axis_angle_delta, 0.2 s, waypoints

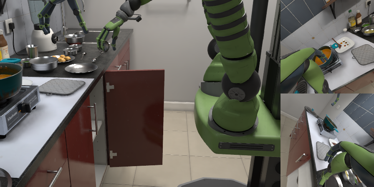R 598 -263 1018, 26 -5 -96, 63 77 13, 57, tips 15 3 146, 23 74 144, 6 76 143. L 649 173 1180, 0 0 -100, -100 0 0, 118, tips 15 27 141, 23 -110 144, 6 -110 144. Camera 283 1194 1363, 10 -92 -37, -99 -11 -1

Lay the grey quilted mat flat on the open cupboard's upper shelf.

right position: 5.8 5.8 -2.9; rotation: -0.15 -0.31 0.94 14.6; gripper: 5.5; thumb: 0.0 0.4 0.0; index: 0.0 -0.1 0.0; middle: 0.0 -0.1 0.0
left position: 0.0 0.0 0.0
